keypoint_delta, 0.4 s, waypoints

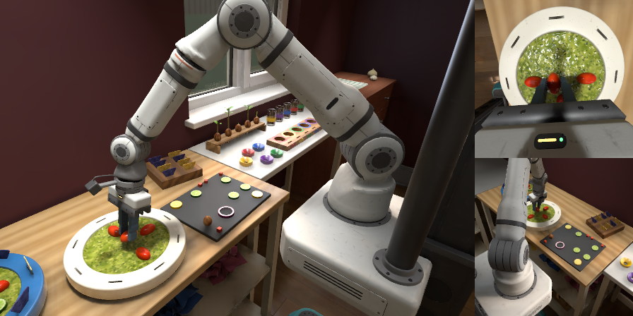R -262 522 594, -11 98 -16, -79 1 62, 27. Base. Camera 1406, 1 45 89, 100 -3 0

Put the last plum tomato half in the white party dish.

R453509463494499502502499497 B500500500
